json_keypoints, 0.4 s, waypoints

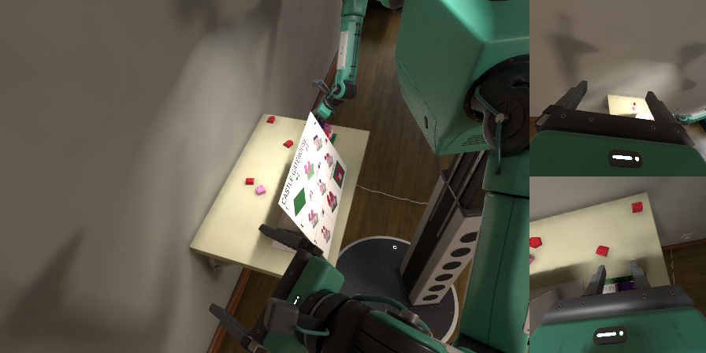R 300 -483 116, 56 -24 -79, -43 -90 -3, 46. L 537 420 635, 65 -68 -34, -61 -73 30, 110. Base. Camera 491 637 1065, 1 -66 -75, -99 7 -8
{"right": {"points": [232.5, -454.4, 210.6, 314.0, -453.5, 116.5, 286.0, -513.0, 114.7]}, "left": {"points": [459.5, 501.7, 676.5, 497.6, 372.4, 655.2, 576.9, 467.5, 615.7]}, "base": [0.0, 0.0, 0.000]}

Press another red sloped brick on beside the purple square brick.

{"right": {"points": [346.3, -574.6, 190.7, 416.9, -569.7, 88.3, 388.1, -628.9, 86.8]}, "left": {"points": [459.4, 501.4, 676.6, 497.5, 372.1, 655.3, 576.7, 467.3, 615.9]}}
